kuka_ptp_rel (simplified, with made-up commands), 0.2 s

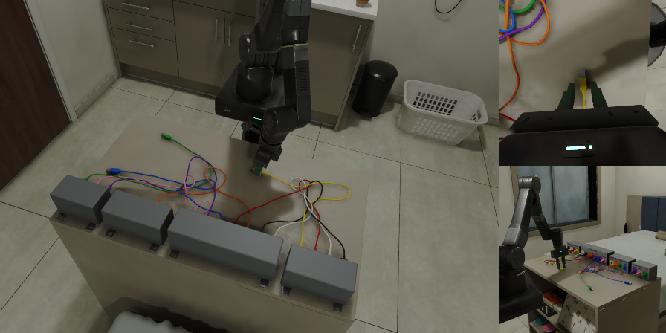R joints -33 43 103 -12 40 136, 452 143 875, -1 -17 -99, -100 6 0, 30. Torso joints 487. Base. Camera 1232 287 1739, -66 -15 -74, -30 95 7

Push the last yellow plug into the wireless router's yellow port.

PTP_REL {A1 0.21, A2 1.05, A3 0.17, A4 -0.36, A5 -1.22, A6 0.24}
